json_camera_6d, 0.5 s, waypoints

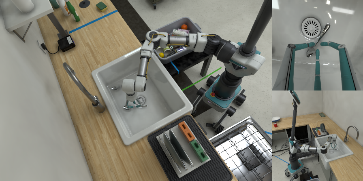R -11 110 1364, 12 48 87, 8 87 -49, 24, tips 0 -18 199, 16 9 199, -16 9 199. Base. Camera 1285, -14 -44 -89
{"arm": {"position": [-0.011, 0.110, 1.364], "rotation": [0.990, -0.128, -0.062, 0.082, 0.868, -0.490], "gripper": 0.024, "thumb": [0.000, -0.018, 0.199], "index": [0.016, 0.009, 0.199], "middle": [-0.016, 0.009, 0.199]}, "base": [0.000, 0.000, 0.000]}

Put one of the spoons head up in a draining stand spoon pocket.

{"arm": {"position": [-0.009, 0.121, 1.386], "rotation": [0.990, -0.129, -0.062, 0.082, 0.865, -0.495], "gripper": 0.024, "thumb": [0.000, -0.018, 0.199], "index": [0.016, 0.010, 0.199], "middle": [-0.016, 0.010, 0.199]}, "base": [0.000, 0.000, 0.000]}
